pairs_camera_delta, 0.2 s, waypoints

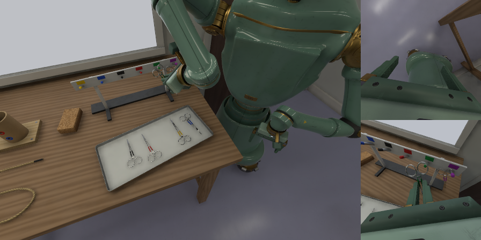R -51 -153 595, -55 -12 83, 58 -77 27, 10. L 399 119 772, 2 63 78, -86 -39 33, 110. Camera 1299, -2 -63 -78

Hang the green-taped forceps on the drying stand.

R: position x=-7 y=-8 z=+20 rotation rx=+0.1 ry=-0.3 rz=-0.4 grip=-10 | L: position x=+0 y=+0 z=+0
